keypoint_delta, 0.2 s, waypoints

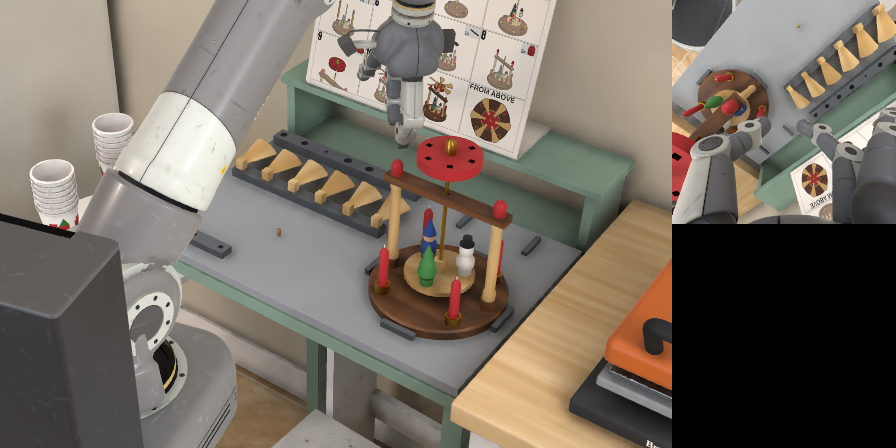R 106 854 1422, -5 100 5, -17 -6 98, 34, tips 0 -30 175, 30 123 159, 0 28 178, -30 120 161. Camera 1095, 1 59 81, 100 -2 0

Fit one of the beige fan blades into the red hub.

R497523511504499503490499491t500500500i500501499m500499500r500504496
